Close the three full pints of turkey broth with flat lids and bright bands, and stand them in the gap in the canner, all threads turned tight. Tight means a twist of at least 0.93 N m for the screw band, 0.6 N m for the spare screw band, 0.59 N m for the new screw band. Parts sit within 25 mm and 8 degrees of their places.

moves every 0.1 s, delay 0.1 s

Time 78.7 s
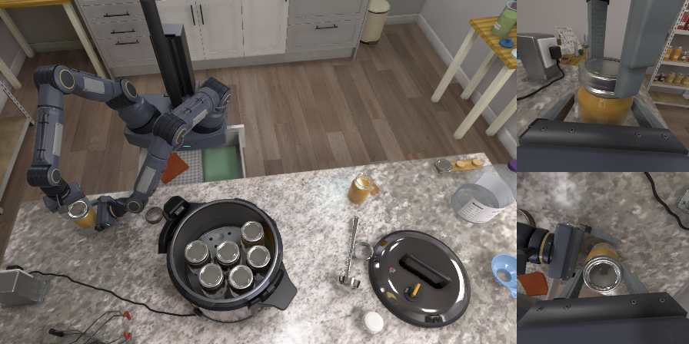C556 R336761387499600501420500440069e337670459 L332776386405524480479500598104e425706439

R501458500 L537492509500499500500
R499449502 L545491511500498499500e526476503
R496447506499498500500 L547492515501497497500e525472507
R489448513499495501500 L552495518502495494500e527468511
R481449519499492501500 L558496521503493492500e529465515
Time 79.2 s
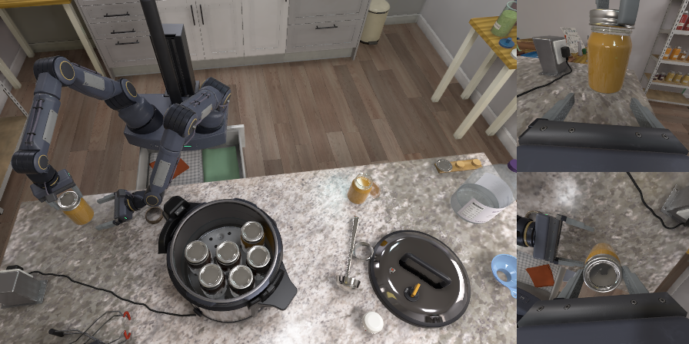C556 R335741388499600501421500439069e337666465 L350773391406526477476500597104e436695440

R474452525499490501500 L561498522503492491500e528466519
R470455529498489502500 L560498522503492491500
R468457531498488502500 L560498522503492490500
R467456532498487502500 L562497522504491490500
R467455532499487502500 L562498521504491491500
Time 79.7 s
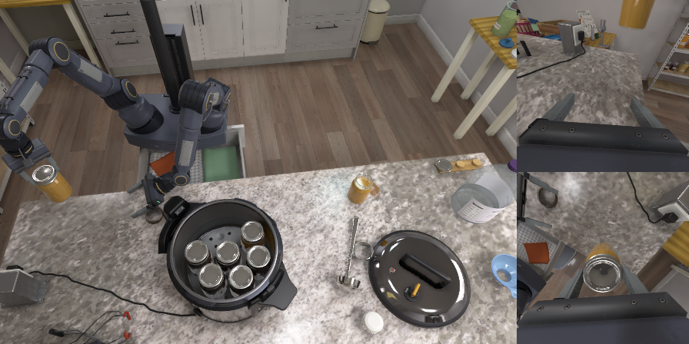C556 R322718400497600498433496426069e331659480 L380771401415541466463500593104e451677451

R467455532499487502500 L563498518505491491500
R468457530499487502500 L563498514505492491500e524479527
R467456531498487503500 L565497511505492491500
R468456531498488503500 L565497507505491491500
R469457531499488503500 L565496503506491491500
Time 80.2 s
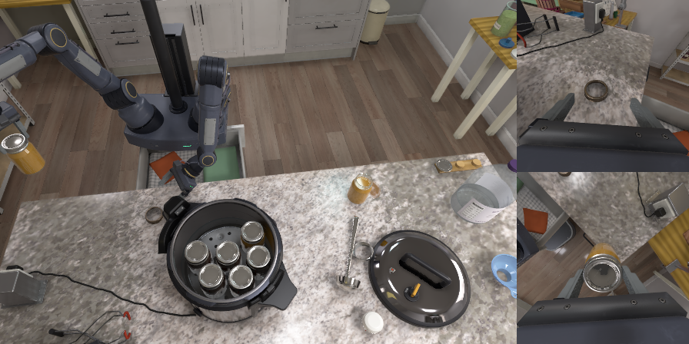C556 R304696416494600494452492412069e326656493 L412770410429557458449500586104e465665465

R470460528499489502500 L567496499506491491500
R475466524499490502500 L566496497506492492500
R483476517499493502500 L560496497505492493500
R490484511500496501500 L551497498505493494500e502496509
R496491506500498501500 L537498499504495496500
